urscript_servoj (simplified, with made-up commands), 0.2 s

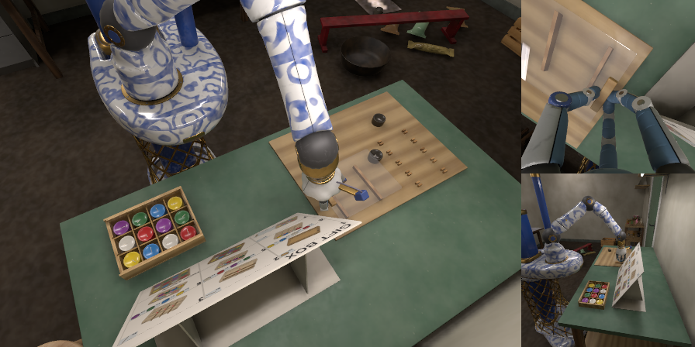R joints -40 50 -23 97 52 41 73, 515 258 846, 1 27 -96, 0 -96 -27, 6, tips 0 -21 147, 5 4 145, -5 4 146. Torso joints 567. Base. Camera 742 -43 1511, -46 25 -85, 47 88 0
servoj([-0.6914, 0.8679, -0.3999, 1.6906, 0.9095, 0.7088, 1.2766])
rq_move(244)
set_thumb([0.000, -0.021, 0.147])
set_index([0.005, 0.004, 0.145])
set_middle([-0.005, 0.004, 0.146])
set_torso([0.567])
set_base([0.000, 0.000, 0.0000])

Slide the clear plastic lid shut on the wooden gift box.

servoj([-0.6929, 0.8587, -0.4038, 1.6913, 0.9038, 0.7182, 1.2825])
rq_move(210)
set_thumb([0.000, 0.007, 0.130])
set_index([-0.023, -0.013, 0.119])
set_middle([0.024, -0.014, 0.119])
